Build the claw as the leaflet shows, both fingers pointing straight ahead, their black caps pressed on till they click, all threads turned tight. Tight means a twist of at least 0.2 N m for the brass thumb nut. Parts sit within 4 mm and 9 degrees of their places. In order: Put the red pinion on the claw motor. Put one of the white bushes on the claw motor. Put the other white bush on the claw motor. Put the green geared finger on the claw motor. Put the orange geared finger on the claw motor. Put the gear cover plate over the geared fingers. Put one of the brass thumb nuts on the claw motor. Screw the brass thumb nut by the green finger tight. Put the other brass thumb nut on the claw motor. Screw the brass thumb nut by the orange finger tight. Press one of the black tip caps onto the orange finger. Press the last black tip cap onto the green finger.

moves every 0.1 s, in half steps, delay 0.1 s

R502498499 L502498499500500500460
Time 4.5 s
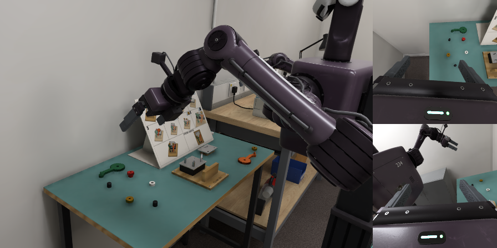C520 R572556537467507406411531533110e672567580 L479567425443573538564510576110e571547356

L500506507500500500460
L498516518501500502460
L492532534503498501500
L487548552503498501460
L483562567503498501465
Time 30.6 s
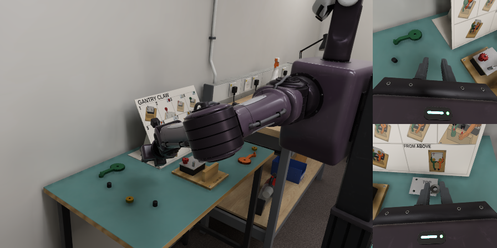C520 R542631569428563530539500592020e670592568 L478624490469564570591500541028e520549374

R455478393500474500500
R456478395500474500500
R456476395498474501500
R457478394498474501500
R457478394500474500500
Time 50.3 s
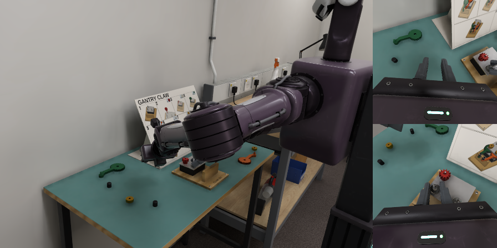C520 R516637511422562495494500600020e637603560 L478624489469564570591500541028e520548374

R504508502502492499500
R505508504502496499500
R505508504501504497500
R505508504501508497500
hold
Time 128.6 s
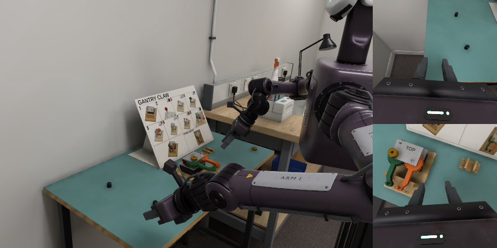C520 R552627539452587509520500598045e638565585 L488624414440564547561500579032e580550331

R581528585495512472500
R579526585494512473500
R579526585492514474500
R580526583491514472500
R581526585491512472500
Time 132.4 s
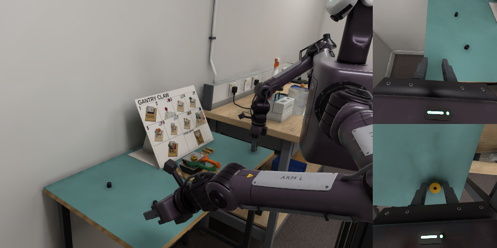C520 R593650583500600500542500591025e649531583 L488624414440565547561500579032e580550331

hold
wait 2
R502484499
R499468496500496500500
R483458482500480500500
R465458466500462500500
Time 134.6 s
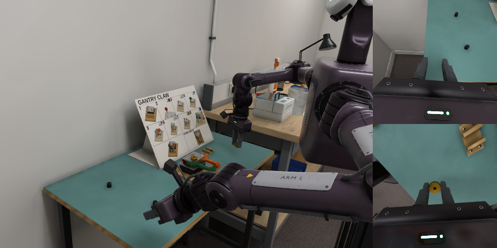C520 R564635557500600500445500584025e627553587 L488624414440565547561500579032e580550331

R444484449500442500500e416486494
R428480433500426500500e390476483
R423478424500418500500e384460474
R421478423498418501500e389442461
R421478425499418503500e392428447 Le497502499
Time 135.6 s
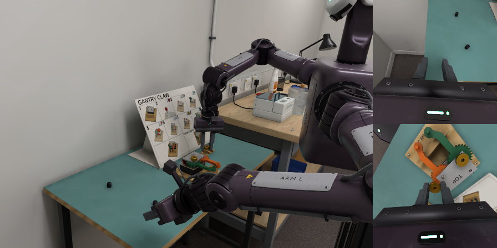C520 R527627524500600501405500470025e580531567 L488624414440565547561500579032e580550331

R494506492498490501500
hold
hold
hold
hold
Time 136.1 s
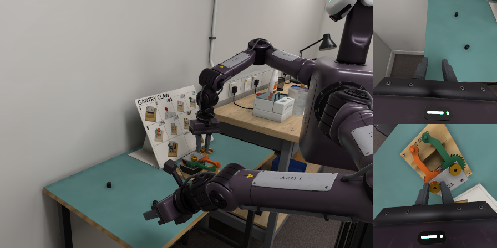C520 R525628522500600500407500464025e579531566 L488624414440565547561500579032e580550331

R501502502
R504506502
R504508502
R503508501
R503510501
R503510501
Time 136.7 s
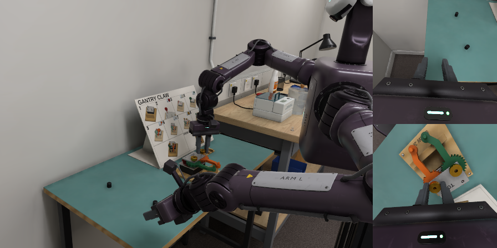C520 R525630522500600500407500464025e578532566 L488624414440565547561500579032e580550331

R504508502
hold
hold
R503502501500548500500
R503502501500598500500
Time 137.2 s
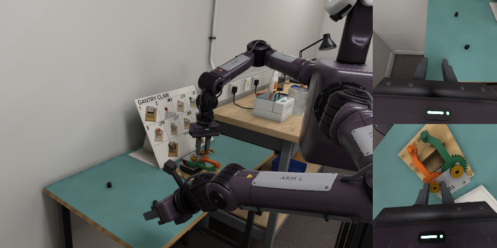C520 R525631523500600500405500468025e578534566 L488624414440565547561500579032e580550331

R503502501500616500500e498512501
R503500501500618500500e495502496
R503500501500618500500e496506498
R503500501501616502500e499496498
R503500501501616502500
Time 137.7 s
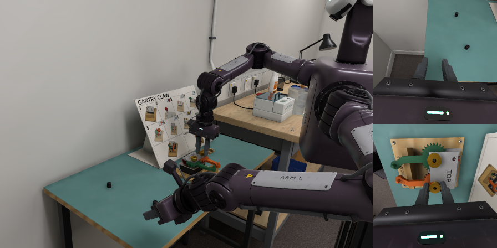C520 R525631523500600500428500569025e578535567 L488624414440565547561500579032e580550331

R503500501498616501500e499498498
R503500501498616501500
R504500499500616500500e497506499
R504500499500618500500e496502498
R504500499500618500500e500500500
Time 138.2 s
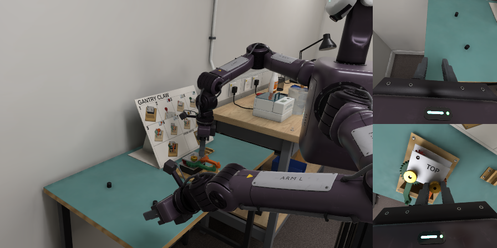C520 R525631523500600500530500595025e578536567 L488624414440565547561500579032e580550331

R504500499501616502500e498496497
R504500499501616502500
R504500499498616501500e495502496
R504500499498616501500e499496498
R503500498498616501500e499498498
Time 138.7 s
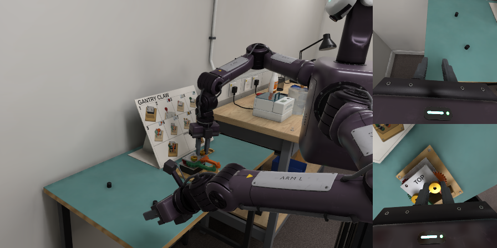C520 R525632523500600501599500516025e578535567 L488624414440565547561500579032e580550331

R503500498498616501500e500500500
R503500498498616501500
R502500499498616501500e500500500
R502500499498616501500
R502500499499616503500e495504496
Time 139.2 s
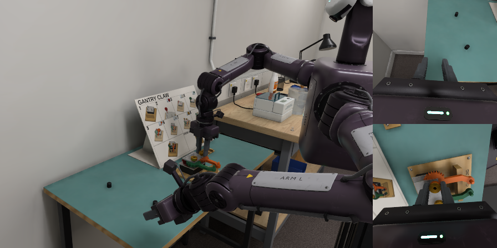C520 R526632523500600500559500419025e578536567 L488624414440565547561500579032e580551331

R502500499499618503500e498496497
R502500499498608501510
R502500499500566500507
R503500501500524500500
hold
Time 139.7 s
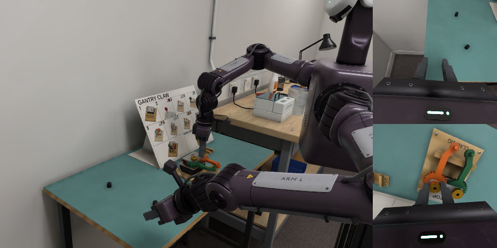C520 R526632522500600501477501403030e578537567 L488624414440565547561500579032e580551331

R503498501
hold
hold
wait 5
R503500505
hold
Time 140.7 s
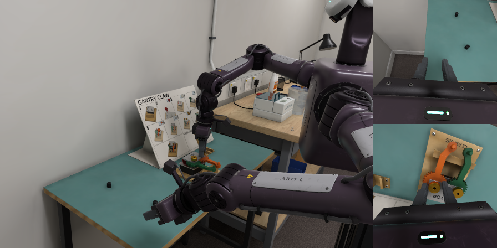C520 R526632522500600500477500403032e578537567 L488624414440565547561500579032e580551331

hold
hold
R503498501500452500500
R503498501500404500500e494480492
R503498501500386500500
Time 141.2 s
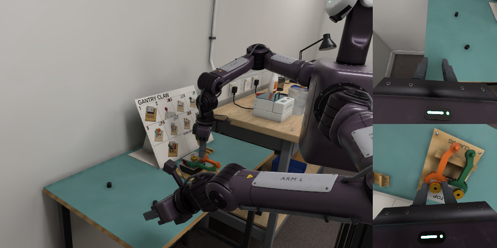C520 R526632523500600500502500400032e578535567 L488624414440565547561500579032e580550331

R501498502500386500500
R503500501500386500500e494478487
R501498502500386500500
R503498501500386500500
R503500501500384500500e494474484
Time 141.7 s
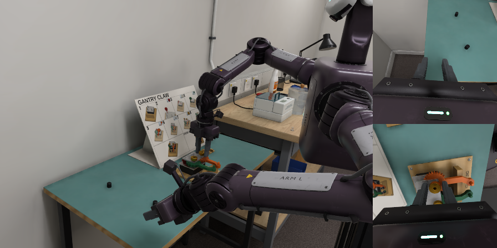C520 R525632523500600500589500455032e578529565 L488624414440565547561500579032e580550331

R503500501500386500500
R503498501500386500500e494494492
R503498501500386500500
R502498503500386500500e496504498
R502498503500386500500
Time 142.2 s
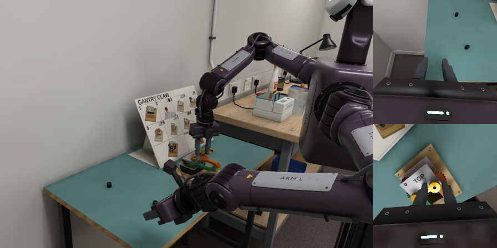C520 R526632523500600500581500559032e577525563 L488624414440564547561500579032e580550331

R503500501500386500500e497506499
R503500501500386500500
R503500501500386500500e499500498
R503498501500386500500
R503498501500386500500e497506499
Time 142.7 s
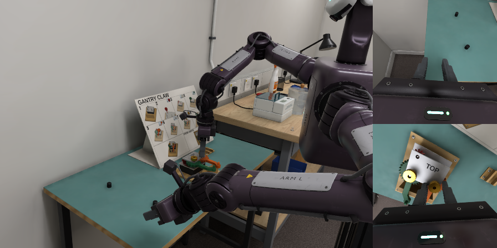C520 R526632523500600500485500599032e577525562 L488624414440565547561500579032e580550331

R501498502500384500500
R504500502500386500500e497506499
R503498501500386500500e498506501
R503500501500386500500e497506499
R501498502500386500500
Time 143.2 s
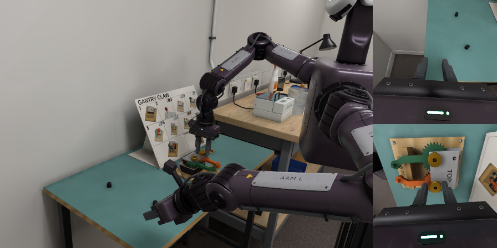C520 R526632523500600500405500532032e577526563 L488624414440565547561500579032e580550331

R502498503500394500481
R503498501500434500500
R503500501500476500500
hold
hold
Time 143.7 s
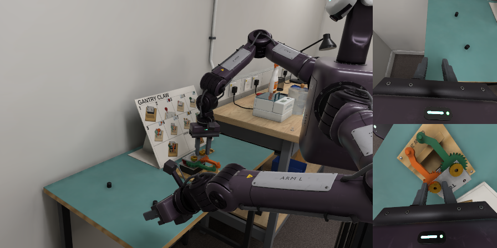C520 R526632523500600500404500471028e577523561 L488624414440565547561500579032e580550331

hold
hold
hold
R504498502500548500500
R504500502500596500500
R504500502500612500500
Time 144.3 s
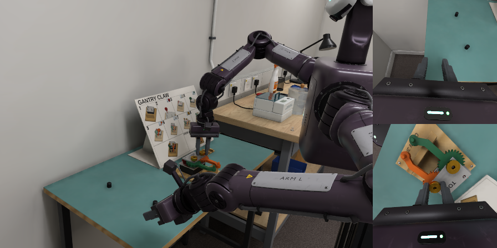C520 R525632523500600500400500506025e577526563 L488624414440565547561500579032e580550331

R504500502500614500500e498526508
R504500502498612501500
R504500502498612501500
R504500502500612500500e499522506
R504500502500612500500
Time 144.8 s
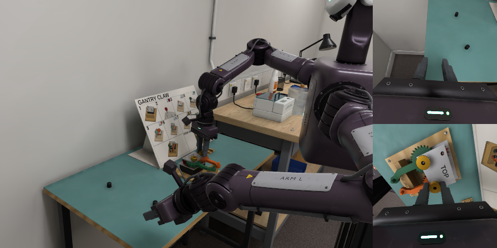C520 R525632523500600500458500591025e578532566 L488624414440565547561500579032e580550331

R504500502500614500500
R504500502500614500500
R504500502500612500500e500502500
R504500502500612500500e498492497
R504500502501612502500
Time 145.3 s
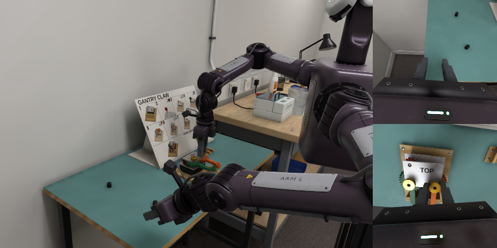C520 R525632523500600500560500580025e578535567 L488624414440565547561500579032e580550331

R504500502500612500500e495502496
R504500502498612501500
R504500502500614500500e499494498
R504500502500614500500
R504500502500612500500e495504496
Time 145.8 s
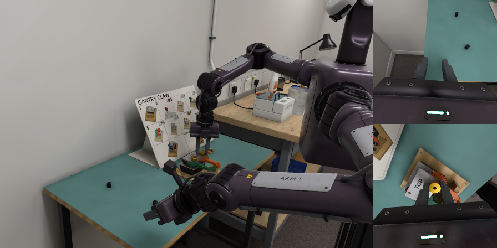C520 R525632523500600500599500485025e578536567 L488624414440565547561500579032e580550331

R504500502500612500500e498492497
R504500502500612500500
R504500502500612500500e499496498
R504498502500614500500
R504498502500612500500e495504496
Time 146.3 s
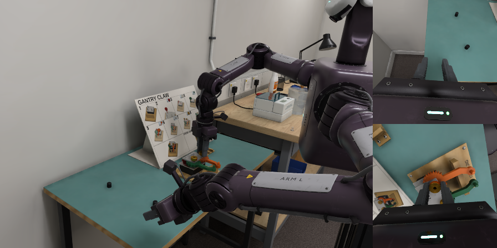C520 R525632523500600500534500406025e578536567 L488624414440564547561500579032e580550331

R504498502501604502510e498492497
R504498502501566502507
hold
hold
hold
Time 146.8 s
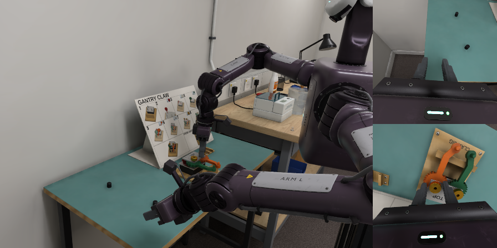C520 R526632523500600500484500401032e579536567 L488624414440565547561500579032e580551331

hold
hold
hold
hold
R503500501500452500500
